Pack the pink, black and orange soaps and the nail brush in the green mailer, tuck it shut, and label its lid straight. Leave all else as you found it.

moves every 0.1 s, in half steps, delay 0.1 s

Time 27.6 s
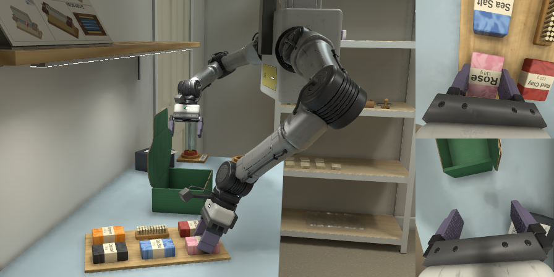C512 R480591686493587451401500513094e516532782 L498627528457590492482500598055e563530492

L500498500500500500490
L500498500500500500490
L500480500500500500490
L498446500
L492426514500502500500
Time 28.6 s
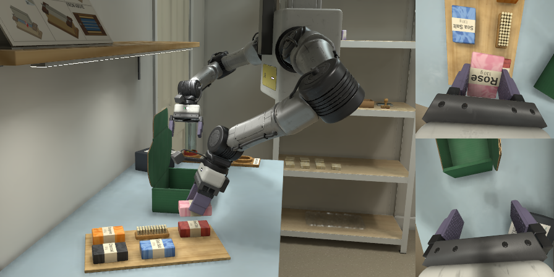C512 R480591686493587451401500513094e516532782 L491606546457590495488500599054e559529492

L463464593500510500500
L465466594500510500500
L467470596500510502500
L474476599502508500500e423556543
L483484601502508500500e420556552
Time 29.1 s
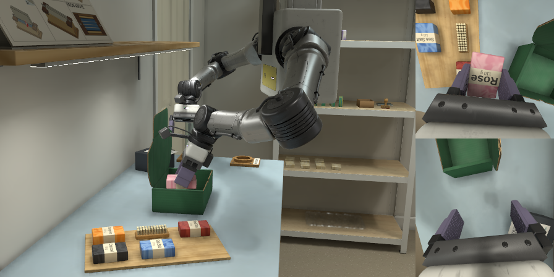C512 R480591686493587451401500513094e516532782 L482597572457590499497500600054e540545501

L489492604500508500500e422560560
L496500605500508500500e428562569
L500504606500508500500e431560576
L504508605500506500500e436556583
L506508605500506502500e444552588
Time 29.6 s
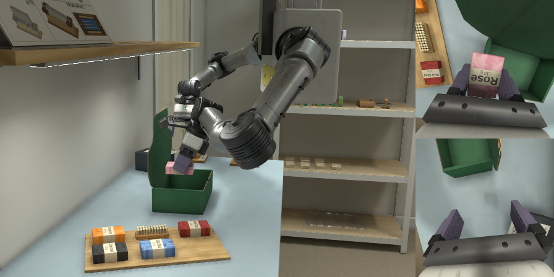C512 R480591686493587451401500513094e516532782 L480597600457590502504500600054e520561520

L508510604500508502500e448548591
L508510604500506500500e449540593
L505508603502506500500e438512591
L505508601502506500500e423482588
L504506575500506500500e433470568
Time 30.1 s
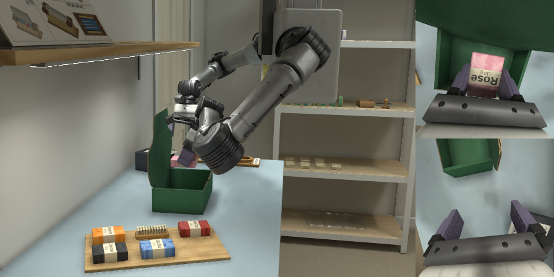C512 R480591686493587451401500513094e516532782 L482600629457590505510500599054e503567546

L501502538e462476536
L502500510e484486511
hold
L500500500
hold
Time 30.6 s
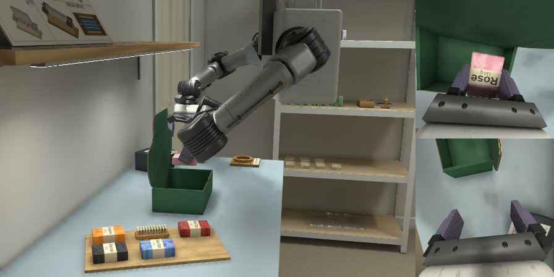C512 R480591686493587451401500513094e516532782 L482600634457590505512500599054e497564550

hold
hold
L500532500
L498564500
L498578500500502500500
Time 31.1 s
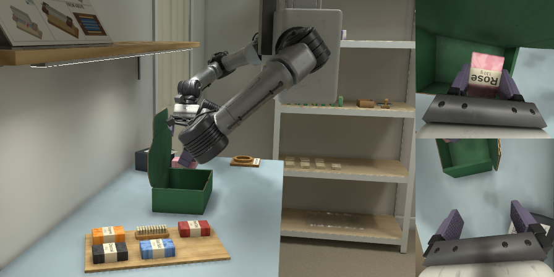C512 R480591686493587451401500513094e516532782 L482607634457590505512500599054e500567550

L496576501
L496572501e517520503
L498564500e513516506
L498548500
L498532500500500500514
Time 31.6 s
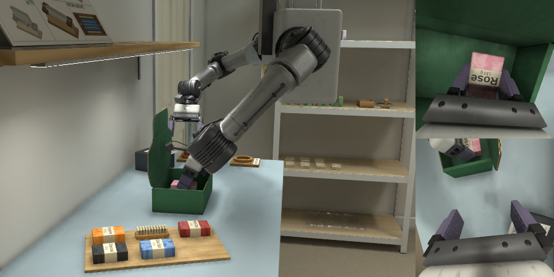C512 R480591686493587451401500513094e516532782 L481626634457590505513500599054e504572551

L500516500
hold
hold
hold
hold
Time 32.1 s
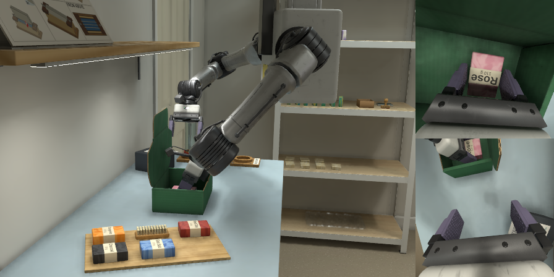C512 R480591686493587451401500513094e516532782 L481628634457590505513500599068e505573551

hold
hold
L502458500
L504416499
L504402499e472466493
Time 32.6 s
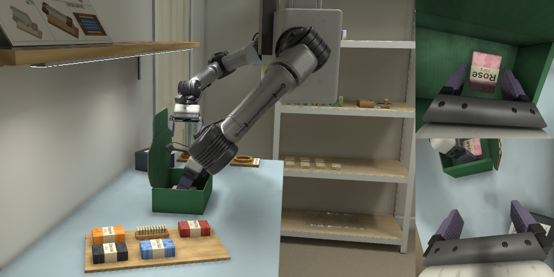C512 R480591686493587451401500513094e516532782 L481619634457590506513500599068e503570550

L507406495500500500513e472464493
L505420471500498500500
L501438441500494500500
L496462413498492500500
L493480398498492500500
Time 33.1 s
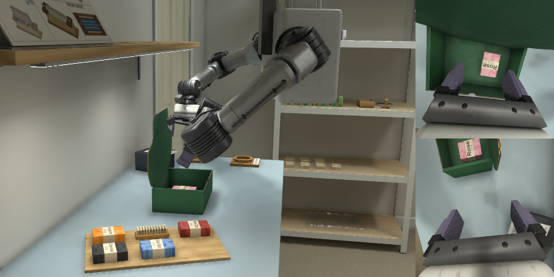C512 R480591686493587451401500513094e516532782 L482599623456590504509500600081e502561539

L493490389500492500500e550458397
L493490389500490502500e556452400
L491490390500490502500e564450406
L492492392500490500500e569448414
L490494392498490500500e571448423
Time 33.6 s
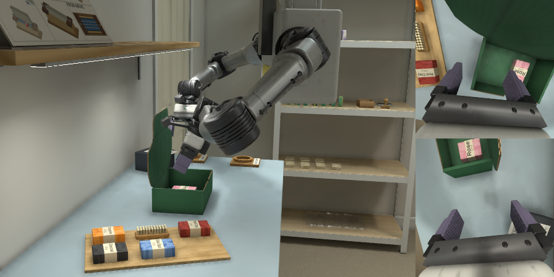C512 R480591686493587451401500513094e516532782 L480596592455589500501500600081e518548513

L483494391498490502500e574446431
L475500393500490502500e571448444
L468506396500490502500e561454456
L459512400500490502500
L451518403500490500500
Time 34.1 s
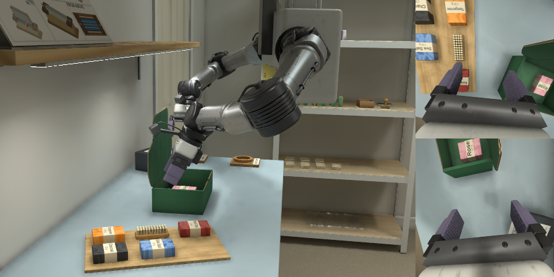C512 R480591686493587451401500513094e516532782 L473597563454589496491500600081e536535498

L448520406498490500500
L446522409498490502500
L446522409500490502500
L446522409500490502500
L444522409498490502500e494490499
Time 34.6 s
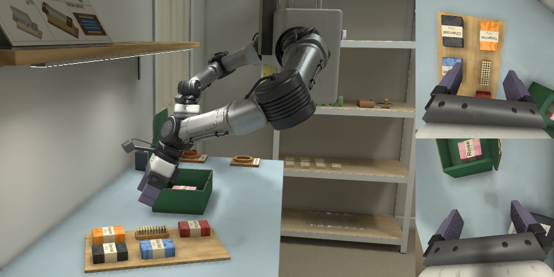C512 R480591686493587451401500513094e516532782 L458603538454588491482500598081e540532496

L446522409498490502500
L446520410500490502500
L452520420500490502500
L468512449
L488504480
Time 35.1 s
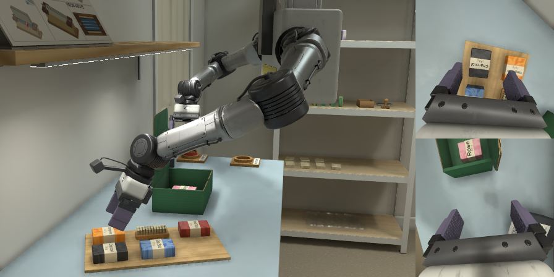C512 R480591686493587451401500513094e516532782 L445608516454588488474500596081e536533498

hold
hold
hold
L498536498500498498500
L493572497
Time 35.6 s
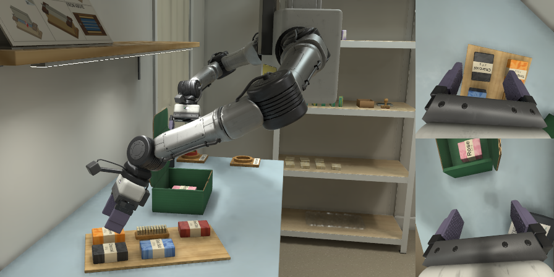C512 R480591686493587451401500513094e516532782 L444611515454588487473500596081e535534498

L494578499500498500500
L498564498
L500542498
L500522500
L500508500
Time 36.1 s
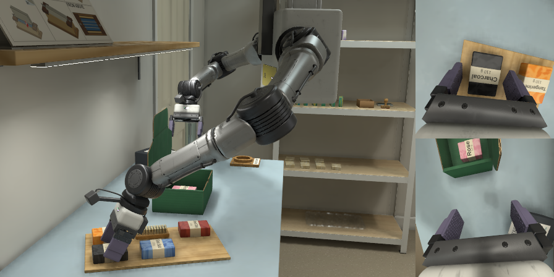C512 R480591686493587451401500513094e516532782 L443626515454588487472500596081e531542503

L500502500
hold
hold
L500500500500500500460
L500500500500500500460
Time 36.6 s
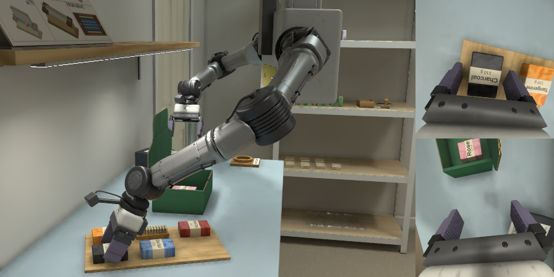C512 R480591686493587451401500513094e516532782 L443626515454588487472500596081e531542503

L500500500500500500460
hold
L500500500500500500460
L500500500500500500460
L500500500500500500460
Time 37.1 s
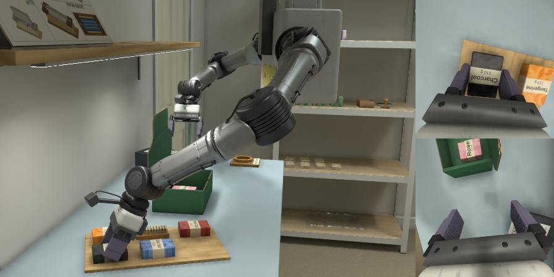C512 R480591686493587451401500513094e516532782 L443626515454588487472500596055e531542503

L500500500500500500490
L500480500500500500490
L500446500500500500490e509468484
L509426513500502500500e516458479
L521430537500504500500
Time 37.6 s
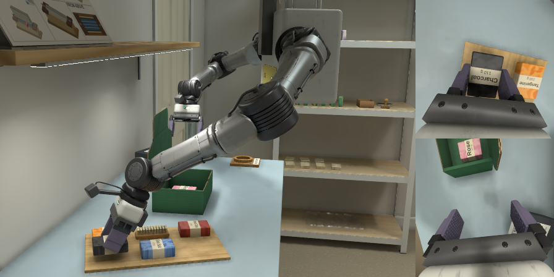C512 R480591686493587451401500513094e516532782 L444617516454588487473500596054e533537500

L536446560500506500500
L545462575500508500500
L550472582500510500500
L551474586500510500500
L551474586502510500500
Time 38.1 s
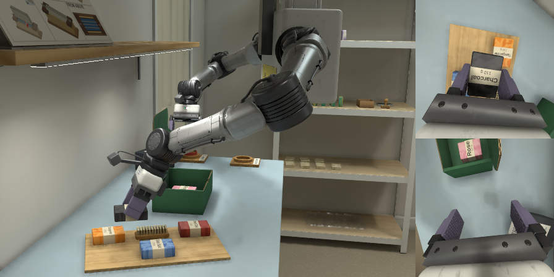C512 R480591686493587451401500513094e516532782 L456606536453588490480501598054e539533497

L551474584502510500500e500498500
L551474584500510500500e493502503
L551474586500510500500e489508506
L551476588500510498500e481514510
L547478589500510498500
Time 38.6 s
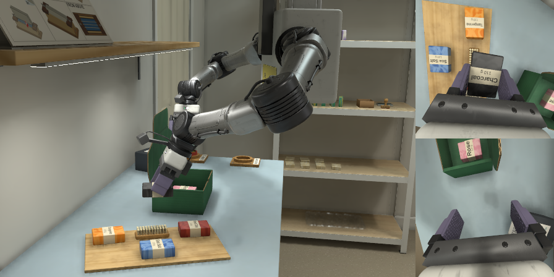C512 R480591686493587451401500513094e516532782 L471599560452588494489501599054e537535498

L538484593502510500500
L532490596502512500500
L523496599500512500500e439542544
L515504601500512500500e431546556
L507508602500514500500e431550566
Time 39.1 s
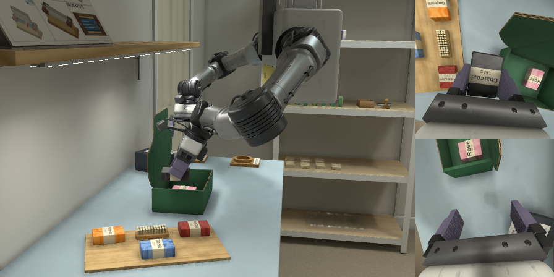C512 R480591686493587451401500513094e516532782 L478597586452588500500500600054e523546508

L503512601500514500500e434550572
L499514600500514500500e439546577
L500514598500512500500e444542580
L500510577500510500500e459530563
L499504539e482514532
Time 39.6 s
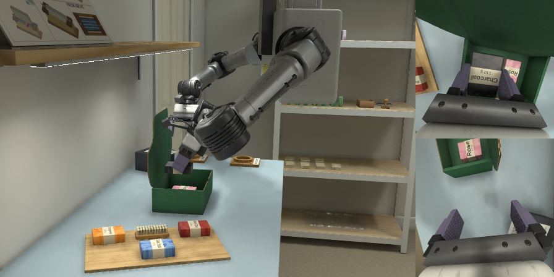C512 R480591687493587451401500513094e516532782 L479600612453588505512500599054e507557528

L500502510e493502507
L500500500
hold
hold
hold
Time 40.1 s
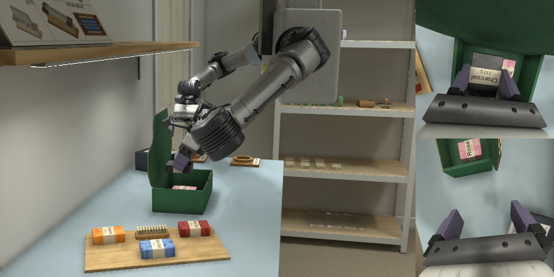C512 R480591686493587451401500513094e516532782 L479600613453588506513500599054e507558529

L498532500
L496564501
L498578500
L496574499
L496570501e504512509
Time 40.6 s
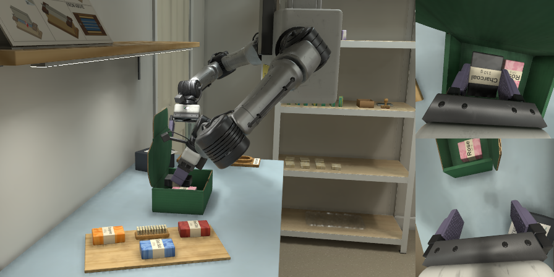C512 R480591686493587451401500513094e516532782 L478616613453588506513501599054e511564531

L498564502e470482514
L496548501e454464517
L495530497500500500514e462468513
L498514498e479482508
L500504500e493494503
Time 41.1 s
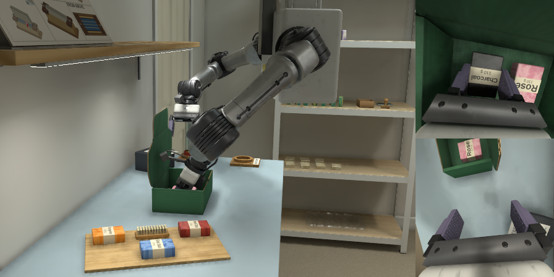C512 R480591686493587451401500513094e516532782 L477627613452588506513500599054e503558534

Le498498500
hold
hold
hold
hold
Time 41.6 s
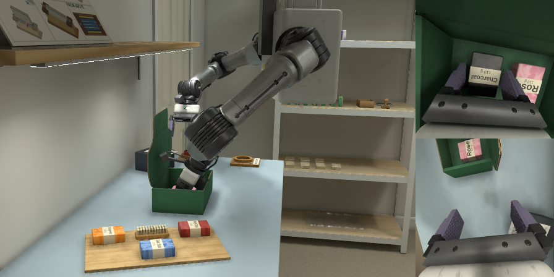C512 R480591686493587451401500513094e516532782 L477627614452588506513500599068e503558534

L504460499
L506418499e486462482
L506402497e483452483
L505406495500498500513e484454483
L505418473500496500500
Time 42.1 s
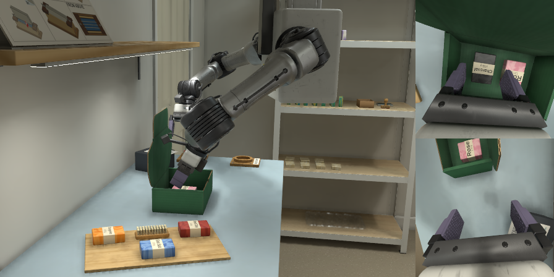C512 R480591686493587451401500513094e516532782 L478608613452588506512500599068e500549531

L503434442500494500500
L504458414500490500500
L501476398500486498500e562454417
L498486393500486498500e572452419
L490490392500486500500e578454426
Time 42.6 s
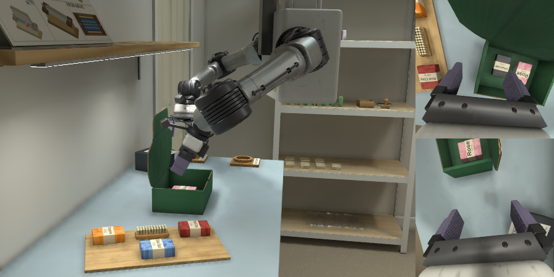C512 R480591686493587451401500513094e516532782 L479597590453588501502500600081e513537511

L478498394500486500500e574460439
L462504399500484500500e560464454
L446512409500484500500
L433520417500486500500
L425524429500488500500
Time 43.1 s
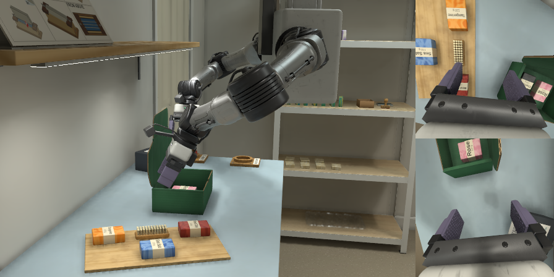C512 R480591686493587451401500513094e516532782 L467599564453588495488500599081e527529500

L420526434498488500500
L418528434498488500500e480500510
L419530436500486500500e474500513
L421528438500486500500e469504518
L428524444500488500500
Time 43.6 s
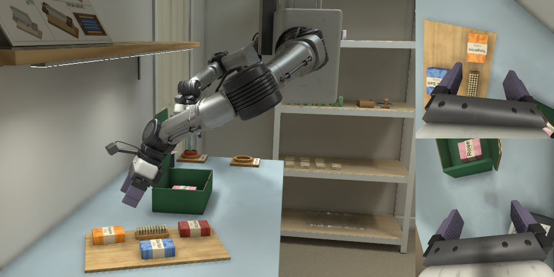C512 R480591686493587451401500513094e516532782 L445607545454588489476500597081e522529503

L454516464
L481508487
L498502498
hold
L500500500
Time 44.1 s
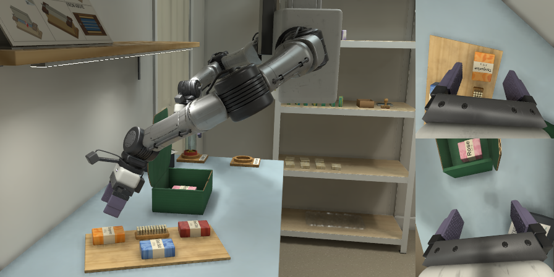C512 R480591686493587451401500513094e516532782 L439609541455588488474500596081e519530505

hold
hold
hold
L498536500500498500500
L494570499
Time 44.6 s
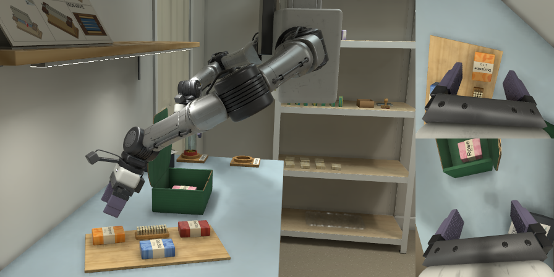C512 R480591686493587451401500513094e516532782 L438612540455588487473500596081e519532506

L494578499500498500500
L496564499e484530521
L498542500
L500522500
hold
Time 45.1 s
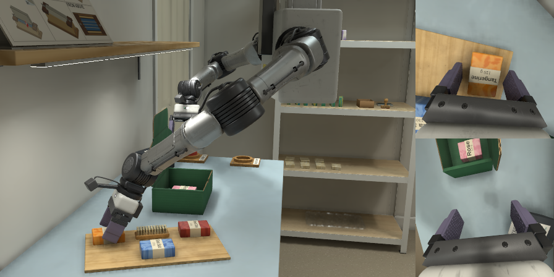C512 R480591686493587451401500513094e516532782 L438627540455588487472500596081e515539511

L500502498
hold
hold
hold
L500498500500498500460
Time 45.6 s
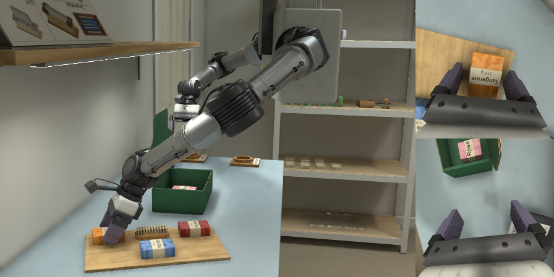C512 R480591686493587451401500513094e516532782 L437627540455588487472500596081e515539511

L500498500500498500460
L500500500500500500460
hold
L500500500500500500460
L500500500500500500460
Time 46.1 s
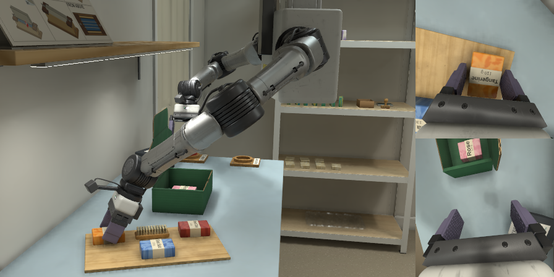C512 R480591686493587451401500513094e516532782 L437627540455588487472500596058e515539511

L500500500500500500460
L500500500500500500490
L500480500500500500490
L502446502500500500490
L512424510498502500500
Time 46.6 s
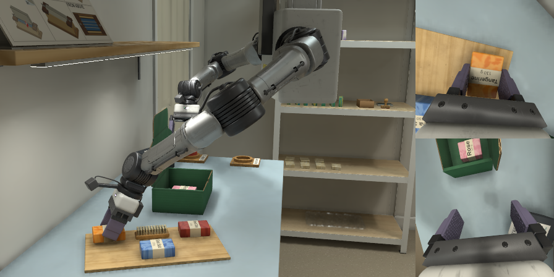C512 R480591686493587451401500513094e516532782 L438621540455588487472500596054e517537509

L536426528500506500500
L557440544500510500500e526468475
L572454556500512500500
L577464563500512500500
L579466564500512500500
